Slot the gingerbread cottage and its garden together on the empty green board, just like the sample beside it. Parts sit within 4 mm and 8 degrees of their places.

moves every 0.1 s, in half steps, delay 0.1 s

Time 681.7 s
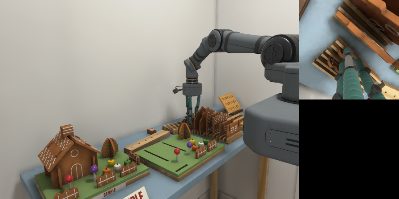C511 R558585514500600501555501416028e577485463

hold
hold
R499500499500500500480
hold
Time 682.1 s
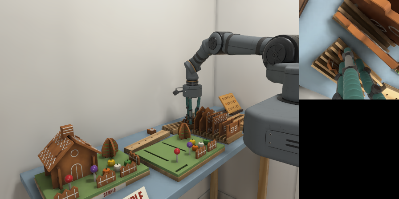C511 R558586514500600501555501416028e577488463

hold
hold
hold
hold
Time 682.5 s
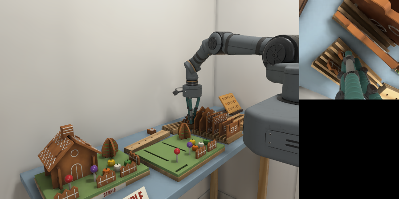C511 R558586514500600501555501416013e577488463

R500500500500500500495
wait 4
R500474500
R500442500
R499412496
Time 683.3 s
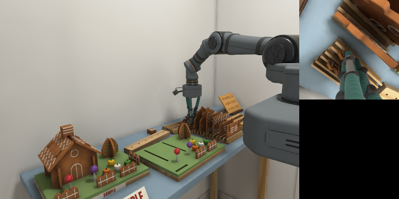C511 R558585514500600501555501416013e577486463

R499400487
R489402463499498499500
R483418436
R477436413500496497500
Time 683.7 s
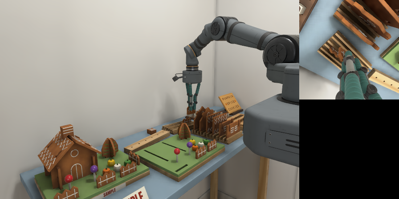C511 R557565511500600502555501417013e578472458

R475450399500496497500
R472460393500496497500
R471464395499496496500e501452429
R471468395499496496500e500456431
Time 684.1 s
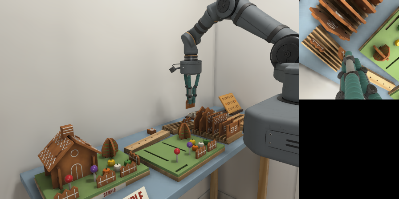C511 R552553491501600504558502418013e579455442

R472472393499496499500e500456434
R471480392499496499500e497460436
R469488391500496497500e497470436
R468498389499494496500
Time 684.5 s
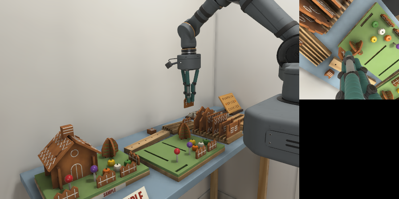C511 R546547471502600505560502420013e579445427

R469506391499494496500
R469516393500496497500
R469524393500496497500
R471532395500496497500
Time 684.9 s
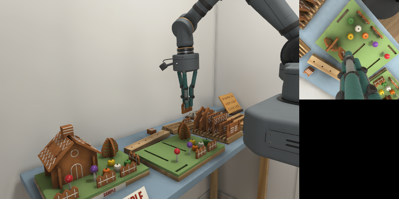C511 R538548445505600506563501423013e577441415

R472538396500496497500
R472542399
R473544401500496500500
R475546405501496499500
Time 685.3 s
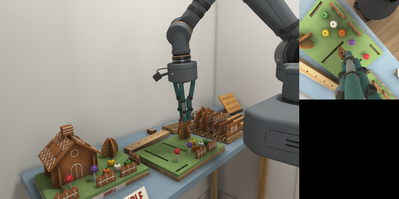C511 R532556423507599507565501424013e569442406

R475552408500496497500
R479566423499496499500e450540462
R484578446e455552471
R492572472
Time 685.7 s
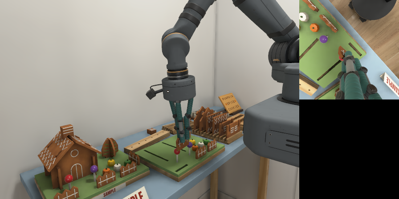C511 R527567404509599509568501427013e558448397

R497556491499500501500
R500530500
R500510503
hold
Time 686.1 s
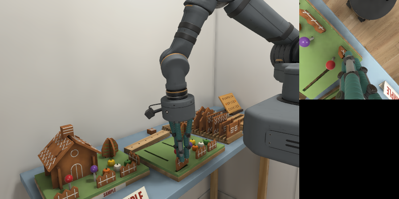C511 R526579400509599509568500427013e552456394

R501500501
hold
R500500500503500500500
hold
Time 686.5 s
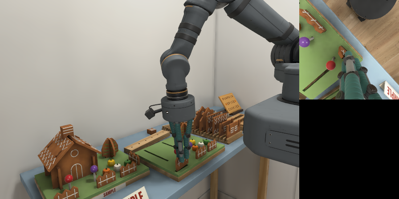C511 R526580400509599508568500427013e552456394

R499502499
R496506496
R494506497
R494504497499500501500
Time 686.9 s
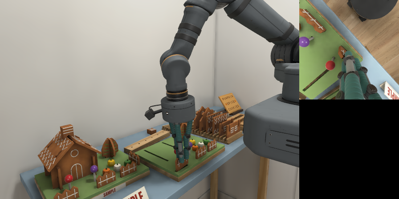C511 R526580400508599510568501427013e551457394

R499506499493500507500
R501508501491500511500
R504514504491498511500
R503520506491498508500
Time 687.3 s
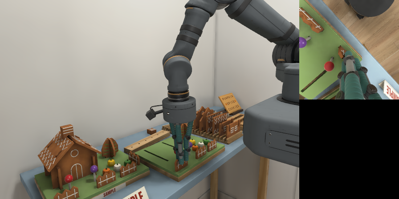C511 R526581400506600507568501427013e553457395

R503516506
hold
hold
R501506501
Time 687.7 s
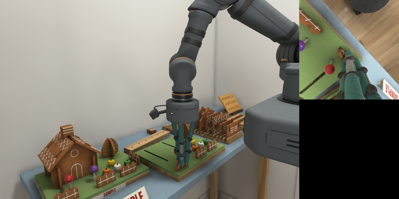C511 R526583400500600502568501427013e554457397

R500502500501500499515
R500500500
hold
R500500500500500500500
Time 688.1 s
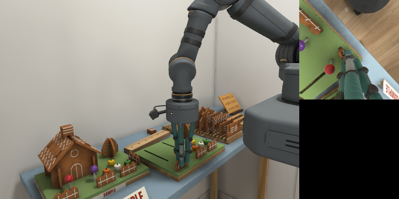C511 R526583400500600502568501427017e554457397

hold
hold
hold
hold
R500476500
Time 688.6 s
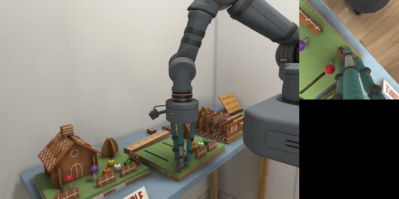C511 R526583400500600502568501427028e554457397

R501452504500500500504
R507436527500502500500
R513436554
R519454579501504499500
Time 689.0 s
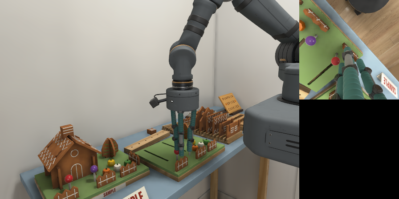C511 R527572404500600502568502426032e559451398

R523474595501504496500
R521486602501504496500
R521490605503504497500
R524492605503504497500
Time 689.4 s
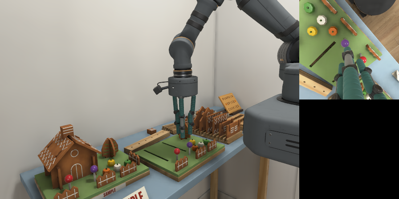C511 R531567424502600502566500425032e566447408

R525492604503504497500
R522496604503504497500
R522498604504504499500
R521502602504504499500
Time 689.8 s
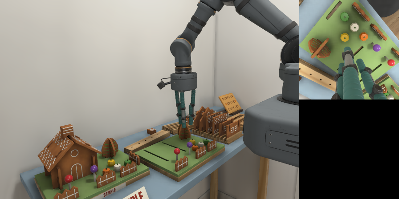C511 R536565444504600503564500423032e569449420

R522504604503504497500
R522506604503504497500
R521510605504504499500
R521514602503504500500
